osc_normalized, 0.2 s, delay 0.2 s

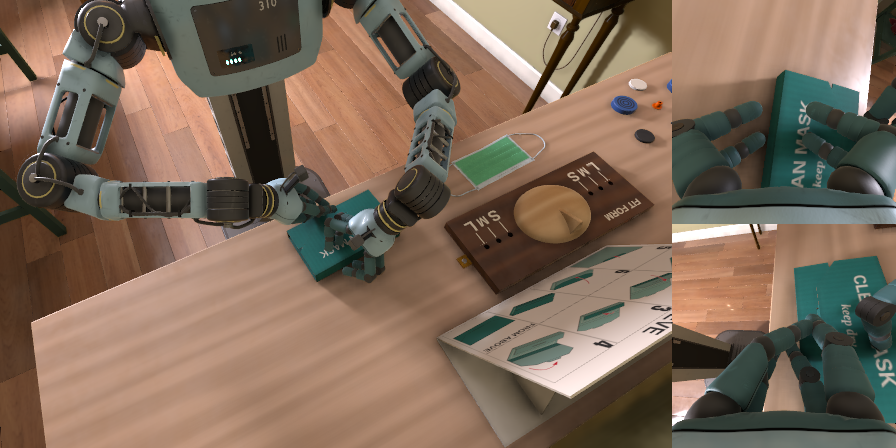R 387 2 45, -14 73 -67, 99 8 -12, 0, tips 19 21 124, 19 31 140, -19 9 139, -19 -10 139. L 518 -8 28, -12 -62 -78, -92 -22 31, 38, tips 19 27 111, 19 -27 112, -19 -27 112, -19 27 112. Base. Camera 823 -161 716, -47 23 -85, 43 90 0

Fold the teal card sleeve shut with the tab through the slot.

[0.000, 0.000, 0.000, 0.000, 0.000, 0.000, 1.00, 0.000, 0.000, 0.000, 0.000, 0.000, 0.000, 0.000, 0.000, 0.000, 0.000, 0.000, 0.000, 0.000, 0.000, 0.013, 0.000, 0.000, 0.000, 0.32, 0.000, 0.000, 0.000, 0.000, 0.000, 0.000, 0.000, 0.000, 0.000, 0.000, 0.000, 0.000, 0.000, 0.000, 0.000]
